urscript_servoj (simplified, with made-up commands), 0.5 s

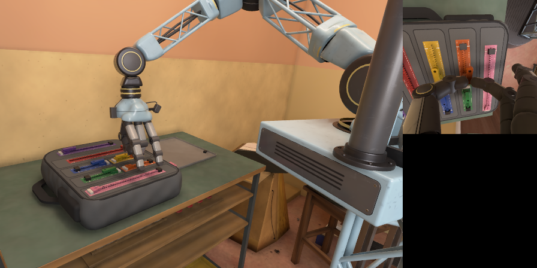R joints -7 58 56 106 -52 55 -107, 468 458 850, -13 -4 -99, -96 -25 14, 4, tips 0 -16 159, 30 99 174, 0 11 161, -30 99 174. Torso joints 501. Base. Camera -307 629 1184, 85 -44 -30, -43 -90 9
servoj([-0.1146, 1.0100, 0.9806, 1.8574, -0.9158, 0.9584, -1.8626])
rq_move(249)
set_thumb([0.000, -0.016, 0.159])
set_index([0.030, 0.099, 0.174])
set_middle([0.000, 0.011, 0.161])
set_ring([-0.030, 0.099, 0.174])
set_torso([0.501])
set_base([0.000, 0.000, 0.0000])

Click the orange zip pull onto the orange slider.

servoj([-0.1249, 1.0329, 0.9958, 1.8470, -0.9459, 0.9862, -1.9422])
rq_move(255)
set_thumb([0.000, 0.006, 0.142])
set_index([0.030, 0.095, 0.176])
set_middle([0.000, -0.022, 0.134])
set_ring([-0.030, 0.097, 0.175])
set_torso([0.500])
set_base([0.000, 0.000, 0.0001])
